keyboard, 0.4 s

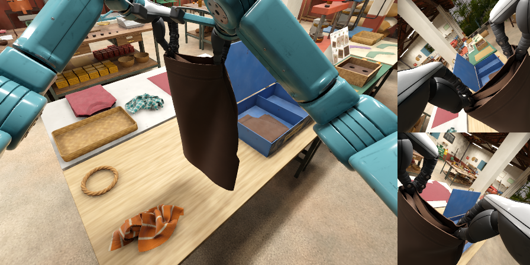R 49 196 486, -9 96 28, 31 -24 92, 0, tips 15 37 125, 22 50 125, 6 51 126. L -71 191 551, 20 97 15, -58 24 -78, 0, tips 16 -36 124, 21 -49 125, 3 -47 122. Base. Head 0 42. Camera 815, 0 67 74, 100 0 0

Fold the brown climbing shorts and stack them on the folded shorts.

R> d3 s6 q4 L> f1 s16 q4
